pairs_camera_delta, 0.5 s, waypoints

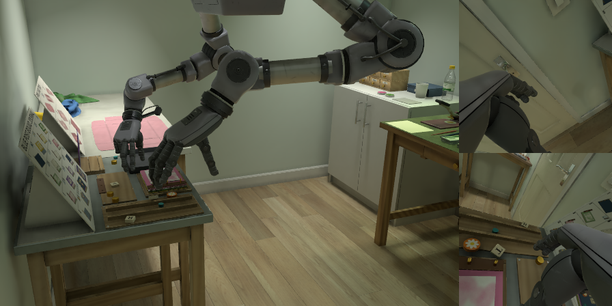R -302 30 1425, 10 97 23, -17 25 -95, 96, tips 15 -12 123, 26 104 125, 5 107 126, -11 40 66, -27 37 59. L -86 41 865, 0 94 33, 94 -12 33, 96, tips 15 12 123, 26 -105 124, 5 -106 125, -16 -106 122, -40 -102 103. Base. Camera 595, 0 -94 -33

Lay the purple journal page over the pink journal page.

R: position x=+1 y=-1 z=+2 rotation rx=+0.1 ry=+0.0 rz=+0.0 thumb thumb_x=+0 thumb_y=+1 thumb_z=+1 index index_x=+1 index_y=+2 index_z=+0 middle middle_x=+0 middle_y=+0 middle_z=+0 ring ring_x=+0 ring_y=+0 ring_z=+0 little little_x=+0 little_y=+0 little_z=+0 | L: position x=+1 y=+0 z=+2 rotation rx=+0.1 ry=+0.0 rz=+0.0 | base forward=-65 left=-88 turn_left=-0.4
